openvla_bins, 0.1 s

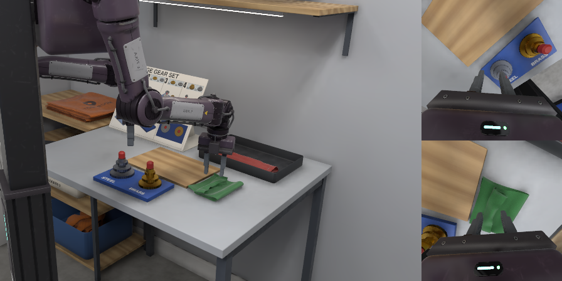R 11 99 1470, -8 93 35, 97 15 -17, 40. L -268 -2 1517, -5 93 36, 12 36 -93, 34. Base. Camera 674, 5 -93 -36

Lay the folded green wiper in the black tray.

131 128 129 129 109 122 94 128 128 128 128 128 128 79 128 128 128
